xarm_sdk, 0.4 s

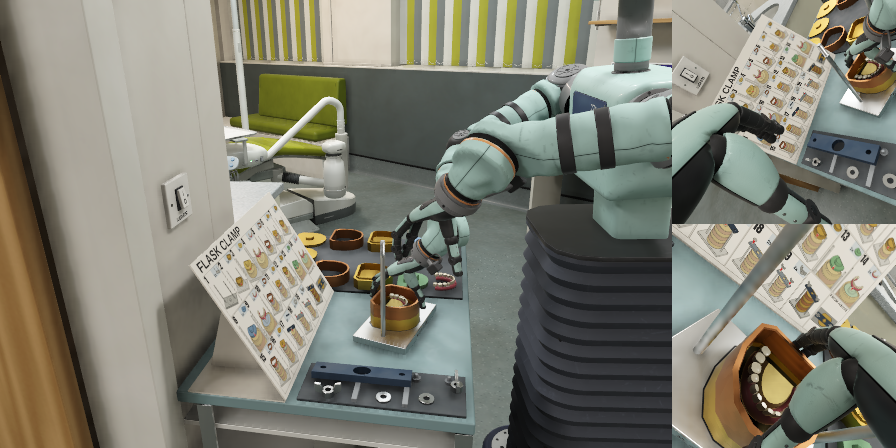R 475 101 825, 1 1 -100, 92 -39 1, 81, tips 11 -14 101, 18 100 97, 3 100 99. L 438 401 1059, 0 0 -100, -77 64 0, 81, tips 13 10 103, 18 -89 104, 3 -90 105. Base. Camera 500 1138 1396, 10 -93 -35, -100 -9 -4
right.set_servo_cartesian([474.6, 101.3, 825.4, 179.6, -1.0, 67.2])
right.set_gripper_position(850)
right.move_thumb(11.4, -13.9, 101.1)
right.move_index(18.0, 100.1, 97.0)
right.move_middle(3.3, 99.8, 99.3)
left.set_servo_cartesian([437.5, 400.5, 1058.9, 179.9, -0.2, -129.8])
left.set_gripper_position(850)
left.move_thumb(12.7, 10.3, 103.3)
left.move_index(17.8, -89.1, 104.2)
left.move_middle(3.5, -89.6, 105.2)
base.move(0.0, 0.0, 0.0)

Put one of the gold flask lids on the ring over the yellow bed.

right.set_servo_cartesian([474.0, 101.0, 835.7, 179.5, -1.0, 67.2])
right.move_thumb(11.6, -20.1, 97.7)
right.move_index(18.0, 99.1, 98.2)
right.move_middle(3.3, 99.8, 99.7)
base.move(0.1, -0.2, 0.0)
